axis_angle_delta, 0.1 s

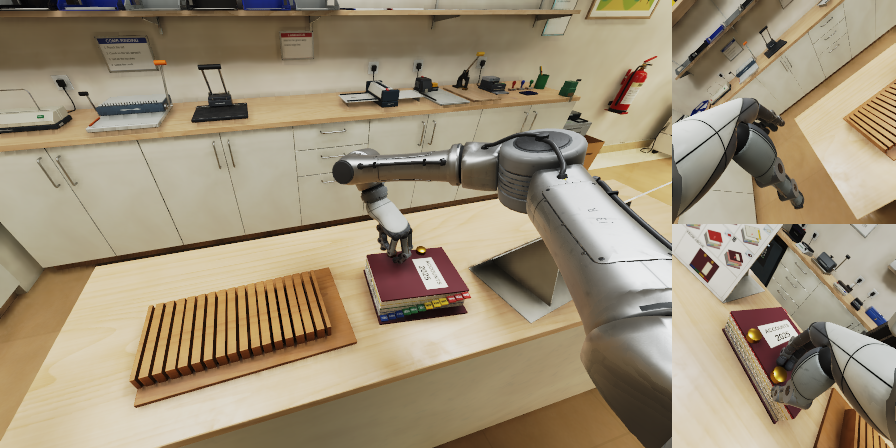R 627 -269 82, 0 0 -100, -90 -43 0, 33, tips 15 26 134, 26 75 136, 7 75 135, -11 43 71. L 429 500 378, 0 0 -100, -100 -1 0, 104, tips 9 10 133, 25 -112 135, 6 -113 135, -11 -113 131. Base. Head -12 38. Camera 139 -16 586, 77 -17 -62, -21 -98 0

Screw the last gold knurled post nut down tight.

right position: 0.0 -0.1 -0.1; rotation: -0.67 0.74 -0.01 0.1; gripper: 2.9; thumb: 0.0 0.2 0.0; index: 0.0 -0.4 0.0; middle: 0.0 -0.3 0.0; ring: 0.0 0.0 0.0
left position: 0.0 0.0 0.0; rotation: 1.00 -0.01 -0.07 0.1
base: 0.0 0.0 0.0
head: -0.1 0.0
